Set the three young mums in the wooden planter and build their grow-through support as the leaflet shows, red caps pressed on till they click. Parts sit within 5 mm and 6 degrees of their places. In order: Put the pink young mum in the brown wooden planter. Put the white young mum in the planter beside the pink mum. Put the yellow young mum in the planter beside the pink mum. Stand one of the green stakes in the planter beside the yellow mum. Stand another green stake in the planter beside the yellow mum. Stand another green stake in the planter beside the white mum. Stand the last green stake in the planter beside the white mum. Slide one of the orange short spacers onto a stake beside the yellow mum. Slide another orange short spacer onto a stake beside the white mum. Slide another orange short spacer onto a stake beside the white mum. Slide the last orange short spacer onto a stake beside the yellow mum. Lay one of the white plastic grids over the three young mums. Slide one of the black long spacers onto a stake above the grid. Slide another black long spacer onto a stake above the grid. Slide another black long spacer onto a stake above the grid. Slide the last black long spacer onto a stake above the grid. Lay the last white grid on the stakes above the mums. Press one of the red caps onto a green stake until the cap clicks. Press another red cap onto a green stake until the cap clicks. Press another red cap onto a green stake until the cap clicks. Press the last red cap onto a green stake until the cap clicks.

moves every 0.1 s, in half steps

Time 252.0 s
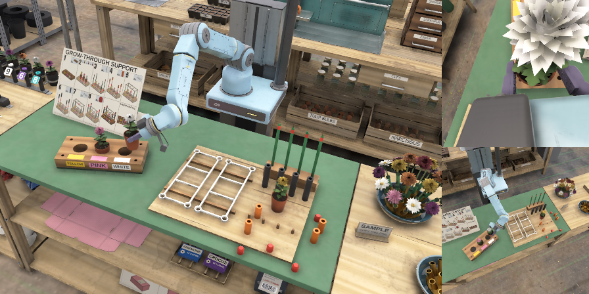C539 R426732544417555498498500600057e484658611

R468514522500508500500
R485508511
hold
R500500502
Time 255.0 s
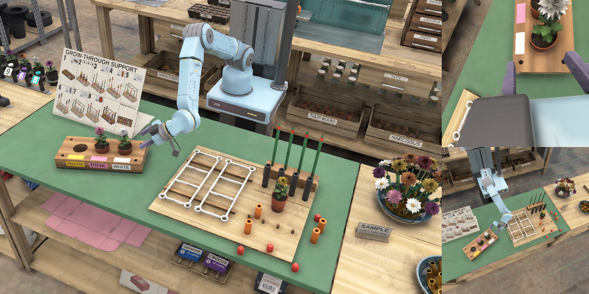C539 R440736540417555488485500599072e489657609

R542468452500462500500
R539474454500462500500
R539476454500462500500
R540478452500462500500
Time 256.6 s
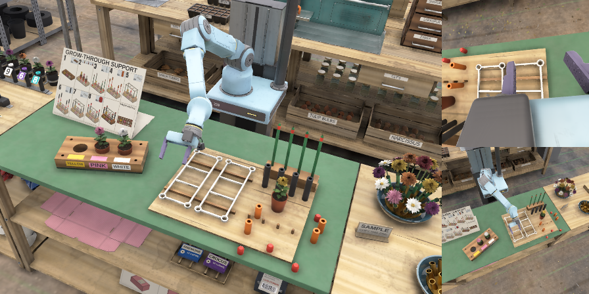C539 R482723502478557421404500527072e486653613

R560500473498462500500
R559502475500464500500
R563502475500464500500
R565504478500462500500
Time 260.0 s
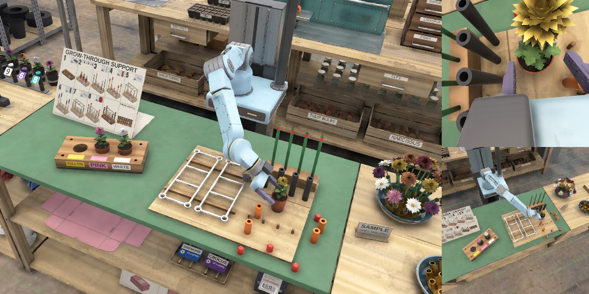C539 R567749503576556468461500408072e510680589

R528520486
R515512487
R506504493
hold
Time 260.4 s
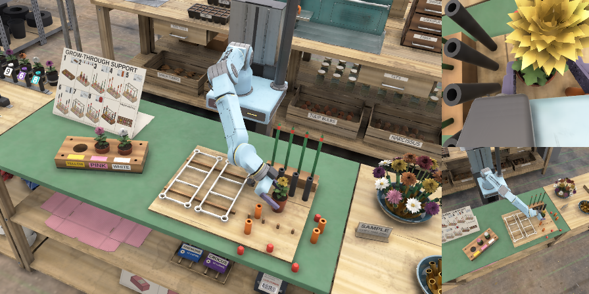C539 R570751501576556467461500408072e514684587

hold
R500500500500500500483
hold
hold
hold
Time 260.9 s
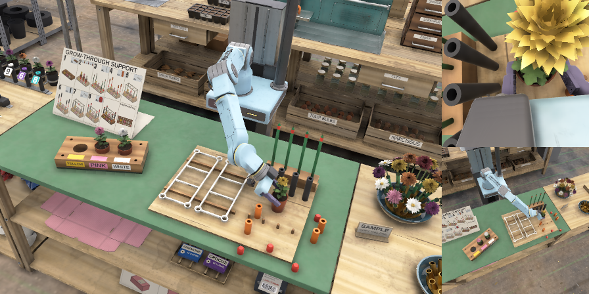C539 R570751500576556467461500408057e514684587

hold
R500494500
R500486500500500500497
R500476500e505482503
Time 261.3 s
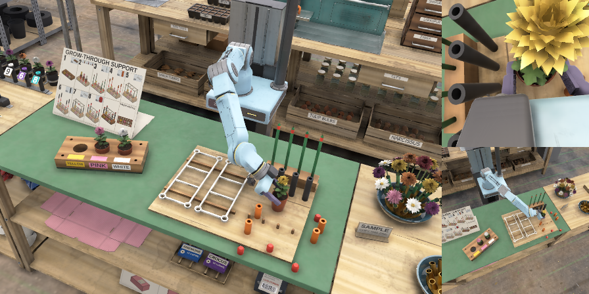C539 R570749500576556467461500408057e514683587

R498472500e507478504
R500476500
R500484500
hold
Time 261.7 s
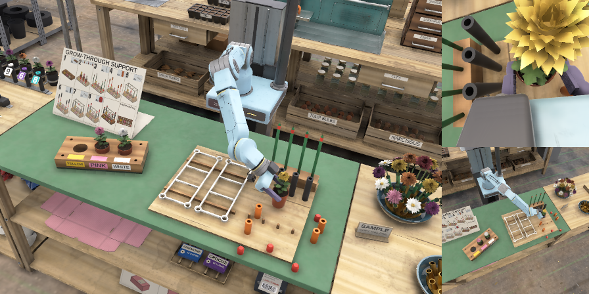C539 R570745500576556467461500408057e515679588

hold
hold
R500498500
R500488500e500490500
R500472500e500474500
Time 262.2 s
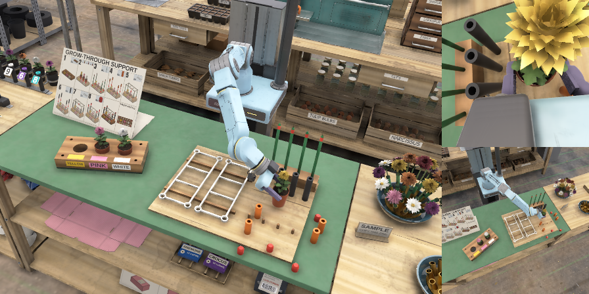C539 R570743500576556468461500408057e515678588

R500458500e500460500
R500452500e500454500
R500454500e500456500
R500464500e500462500
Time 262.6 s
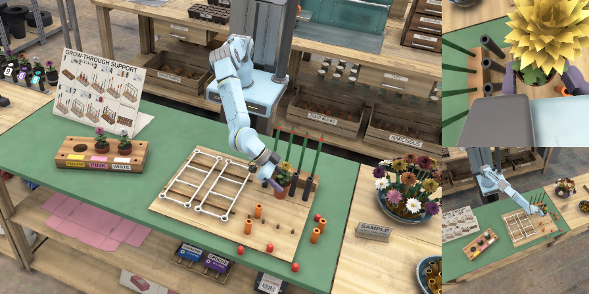C539 R570733500576556467461500408057e515669588

R500480500e500476498
hold
hold
R500498500
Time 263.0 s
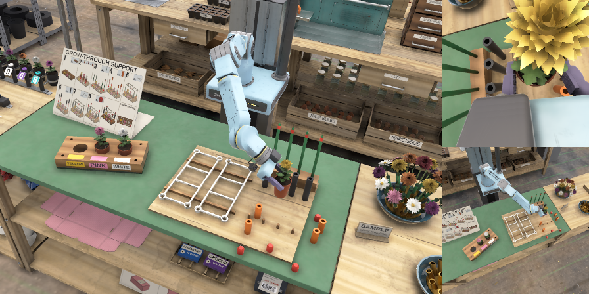C539 R570732500576556468461500408057e515666588

hold
hold
B501495500
B501484500
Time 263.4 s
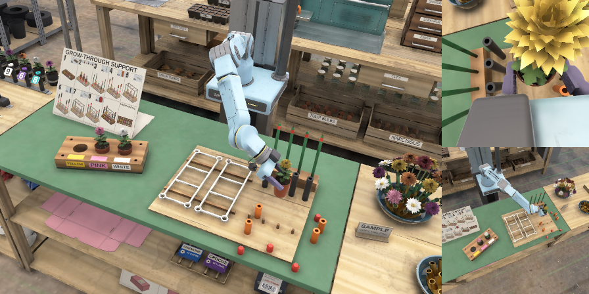C539 R569732500576556468461500408057e514666588

B499469500
B499456500
B501450500
B501451500
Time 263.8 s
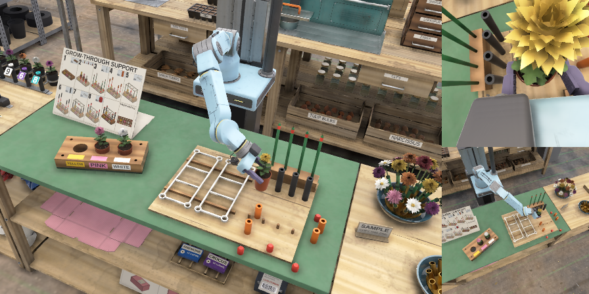C539 R551732508576556467461500408057e499666594

B500459500
B500472500
hold
hold
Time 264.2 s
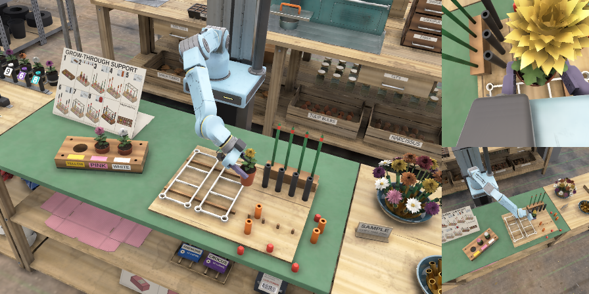C539 R542731512576556467461500408057e486666600

hold
hold
hold
hold
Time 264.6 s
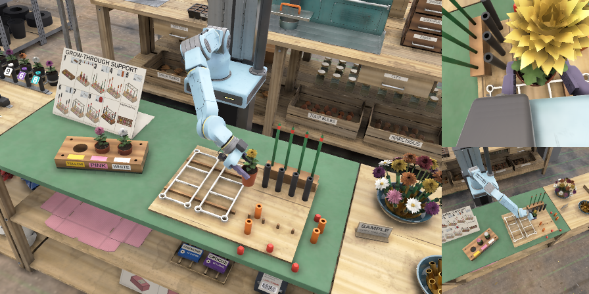C539 R543732512576556467461500408057e487666599

R500488498
R503472497
R504446493500502500500
R504426491500504500500
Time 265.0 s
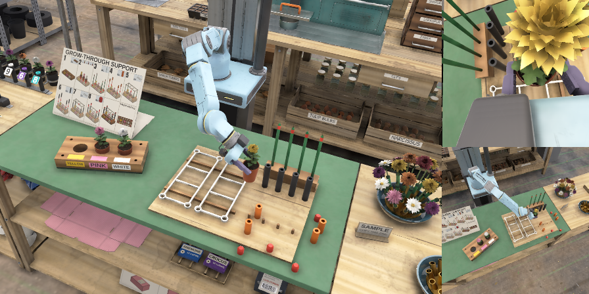C539 R543723511576556467460500408057e489662600

R505406489500508500500
R505396487500512500500
R503394488500516502500
R498392489500522502500
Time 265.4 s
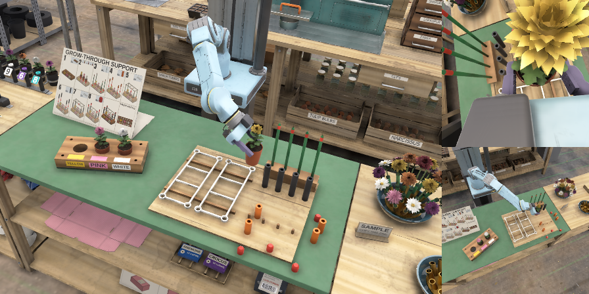C539 R544701508572557459450500413057e493650605

R491392494502528500500
R484394498502532502500
R476398505501534504500
R467402511502536502500
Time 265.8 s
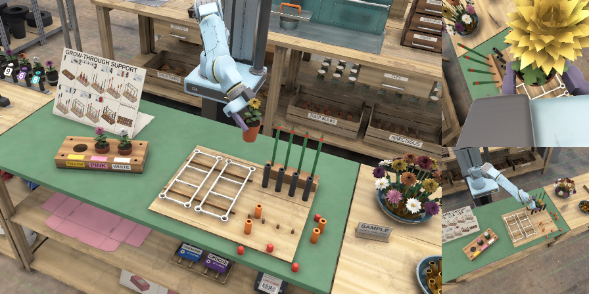C539 R540678508559558444431500428057e498633615

R455412518503536503500
R445422526503536503500
R439432535503536503500
R431444540503536503500e524442567
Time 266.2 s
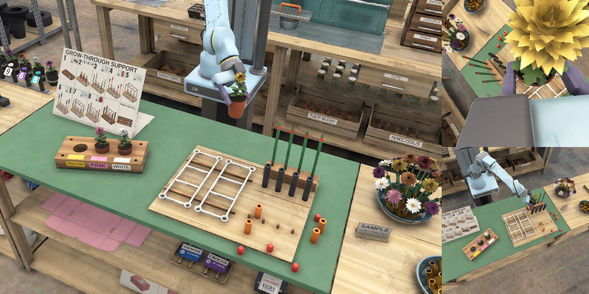C539 R527662515540560431414501450057e502619628

R426454545503536503500
R423462548503536503500
R418472553503536503500
R413478556503536503500
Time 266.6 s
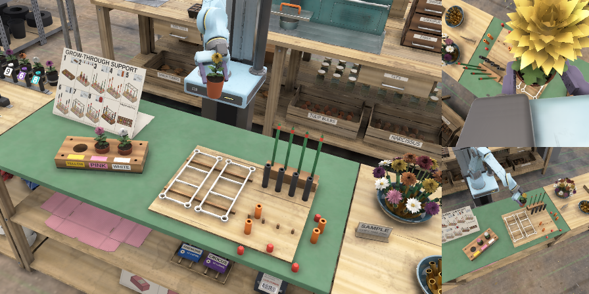C539 R510654526520562424403500475057e506608643

R412482560504536501500
R408486561504534501500
R408490561504532501500
R408494561504530501500
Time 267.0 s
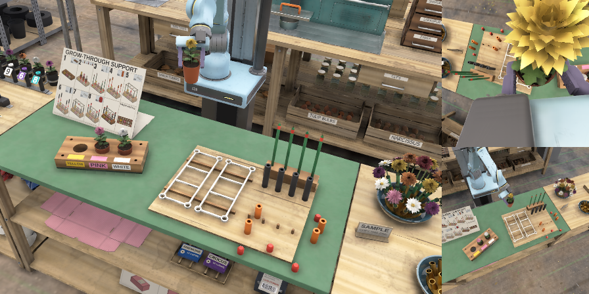C539 R490651539500564423400501501057e506602656

R408498561504526501500
R408500563502524502500
R408504561502520502500
R410506560500516500500
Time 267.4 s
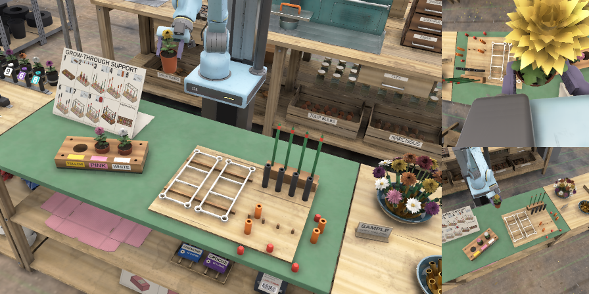C539 R470651553487564425402500518057e504598665

R408508561500514500500
R408508561500512502500
R411510558498510502500
R411514556496506501500
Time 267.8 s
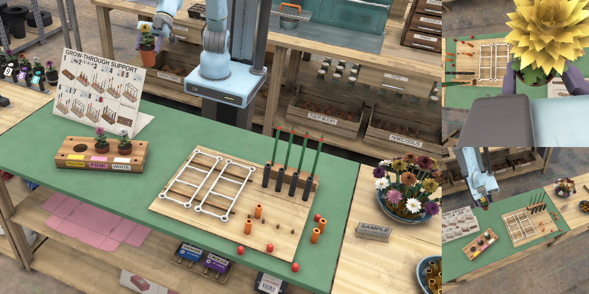C539 R450653566480563425403501526057e500597672

R414516552498504502500
R419518549498502502500
R420520545496502501500
R417522547496500501500
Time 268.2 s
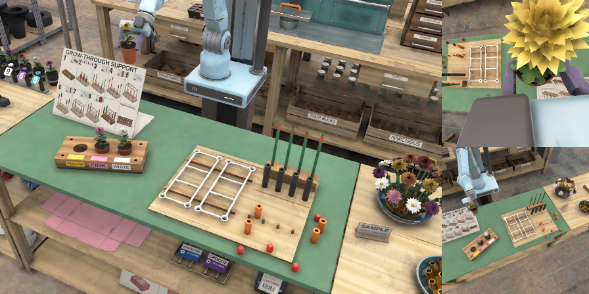C539 R432657577478561424404501528057e494597674

R416528546495498503500e470508487
R412532544495500503500
R411540537495500503500
R408548534495500503500
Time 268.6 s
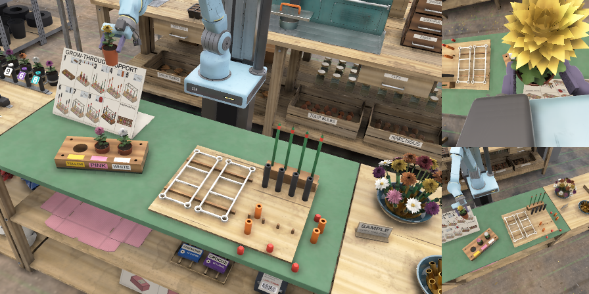C539 R413665586478558422404500527057e486599670

R415556524496500501500
R421564513496502501500
R426576500496506501500
R433584487498508502500
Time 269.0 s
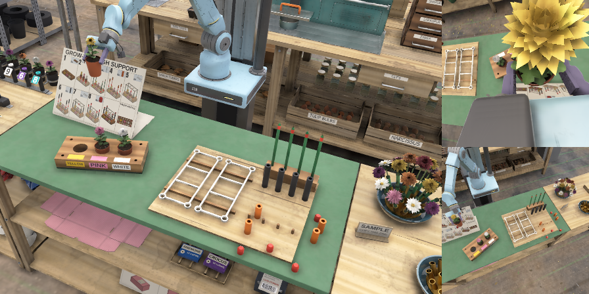C539 R396681588476556421405501530057e471606662

R449588472498508502500
R459588462498510502500
R469590454498512502500
R475590447500510502500
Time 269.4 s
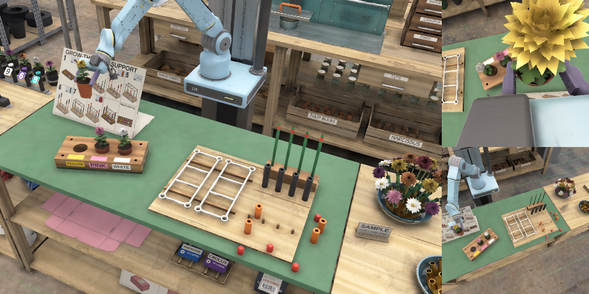C539 R387700580470554422407500536057e459618650

R485590441500508500500
R489588440500506500500
R494586437
R496584436
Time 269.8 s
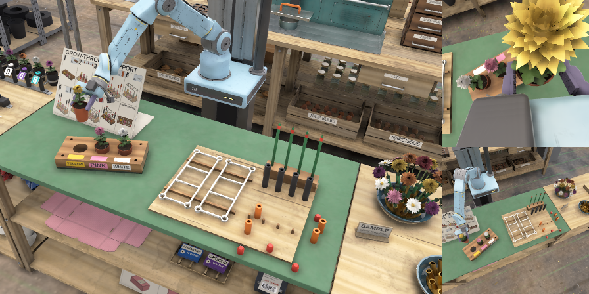C539 R384719567467555423408500539057e453632636

R498578438
R500568447
R503548460
R502530474
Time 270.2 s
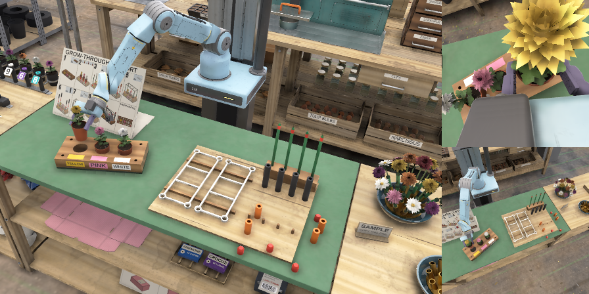C539 R384733557467555423408500539057e450646626

R501512488
R501504496
hold
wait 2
R499506494
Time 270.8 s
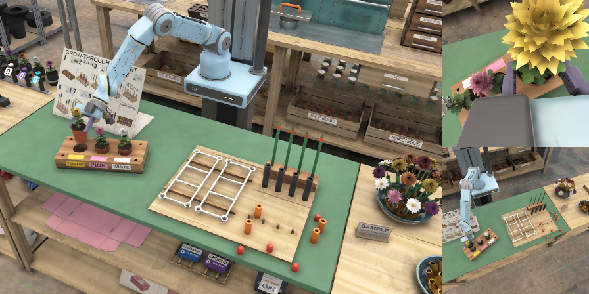C539 R384734556467555423408500539057e450648625

R497516487
R494528482500500498500
R493534484e485532493
R496540491
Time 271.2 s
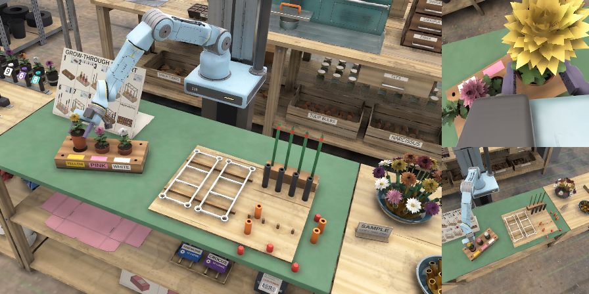C539 R383739552468555423408501539057e448653623

R498542498
R502542500
R502538500
R500526500
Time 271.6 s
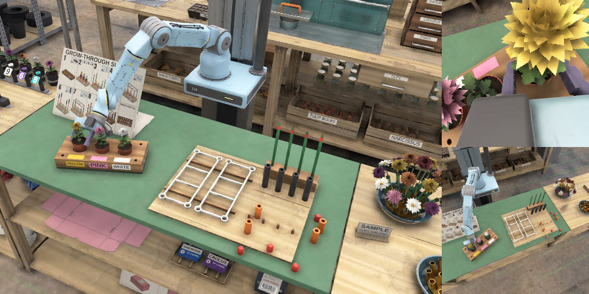C539 R383748552468555423408501539057e447660620

R500518500500500500511
R498508500
hold
R500500502
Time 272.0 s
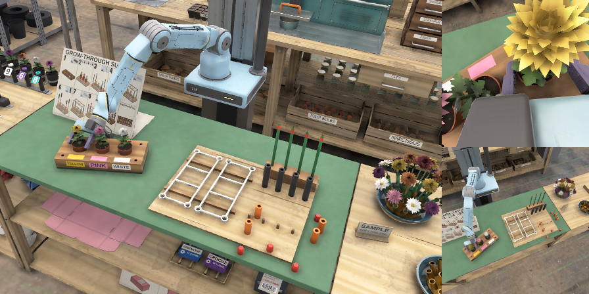C539 R383751552468555423408501539068e447662620

hold
hold
hold
hold
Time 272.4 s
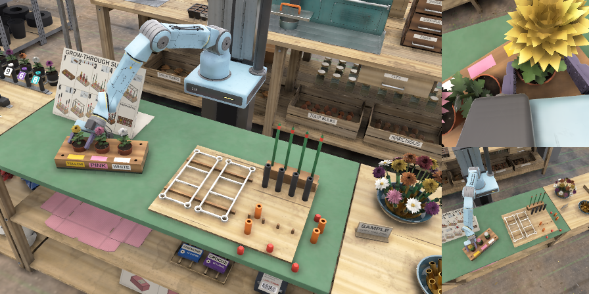C539 R383751552468555423408501539068e447662620

R507490506
R514476511
R517454524
R516438538500500500460e512432527
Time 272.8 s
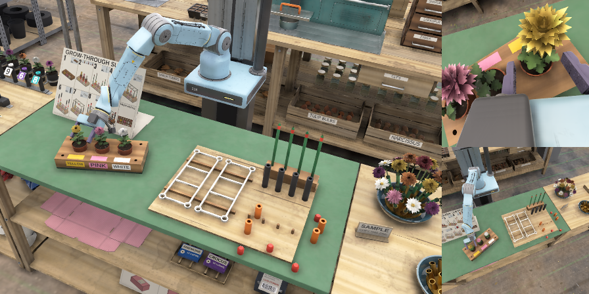C539 R385744556468555423408501539068e449656621

R513422550500498500460e509420543
R512412556500494500460e508414555
R521412552500488498463
R535412543502484498500
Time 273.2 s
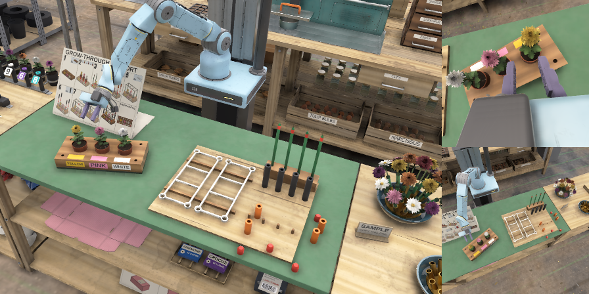C539 R389725567472555421406501534027e451638632

R560424524504480499500
R583436507502478498500
R598448494502480498500
R604460485504482501500
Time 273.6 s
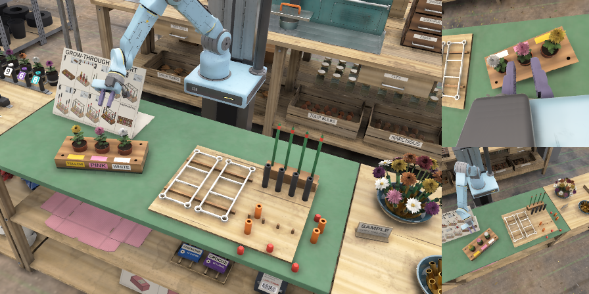C539 R408712569484557419402501521024e460624640

R608468477504484501500
R608472475502486498500
R609476474502484498500e546470513
R607480471504484499500
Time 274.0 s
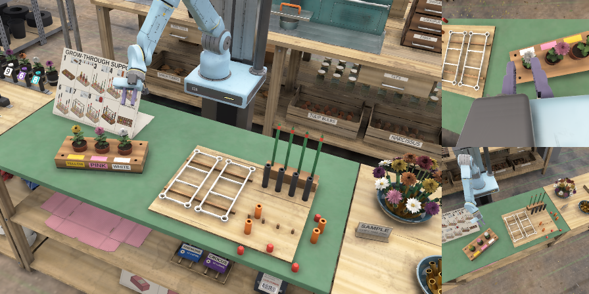C539 R431706563493559419400501509024e472616642

R607482471504484501500
R609484472504480501500
R609486472502476500500
R609488472502474498500
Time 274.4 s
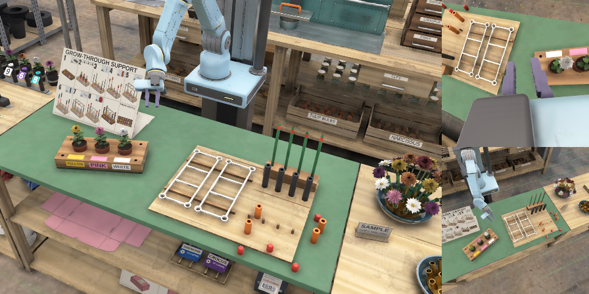C539 R455703557505561421400500494024e482612643

R609488472504472501500
R611488472504468501500
R611492474504466501500
R606494475504464501500
